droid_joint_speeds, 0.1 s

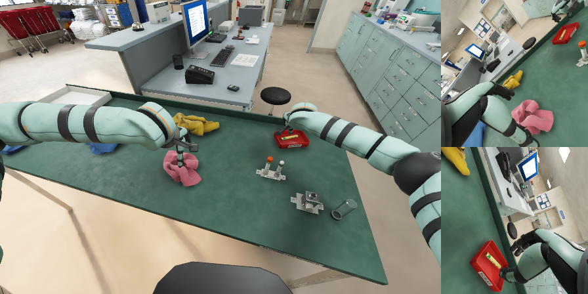R joints 68 45 -67 72 51 -65 62, 673 -247 178, 21 -30 -93, 98 14 17, 35, tips 13 16 105, 18 63 105, 3 63 105. L joints 81 64 -72 131 85 -99 118, 429 144 266, 0 0 -100, -100 0 0, 81, tips 13 10 103, 18 -89 104, 3 -89 105. Torso joints 330. Base. Camera 100 6 641, 69 5 -72, 7 -100 0

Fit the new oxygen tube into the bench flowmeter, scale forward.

[-0.21, 0.09, 0.19, 0.75, 0.29, -0.82, 1.09, 0.56, 0.000, 0.000, 0.000, 0.000, 0.000, 0.000, 0.000, 0.000, 0.000, 0.00, 0.00, 0.00, 0.00, 0.00, 0.00, 0.00, 0.00, 0.000, 0.000, 0.000, 0.000, 0.000, 0.000, 0.000, 0.000, 0.000, 0.000, 0.000, 0.000, 0.00]
